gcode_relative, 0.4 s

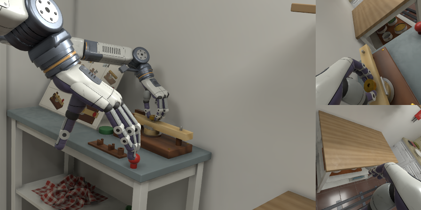R 488 -282 1161, 0 0 -100, 100 0 0, 96, tips 15 -12 123, 21 106 124, 4 106 125, -13 107 122, -28 104 102. L 599 574 982, 0 0 -100, -79 62 0, 23, tips 16 -28 124, 23 -66 125, 6 -67 125, -10 -42 56, -22 -42 51. Base. Camera 562 -963 1409, 3 97 -24, 100 -1 8

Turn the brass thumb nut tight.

T2 G91 G1 X0.7 Y1.7 Z0.8 A0.0 B-0.2 C13.8 S22.8
T2 M100 (thumb) -0.6 17.5 4.4
T2 M100 (index) 1.1 -7.8 1.9
T2 M100 (middle) 0.1 -8.1 2.2
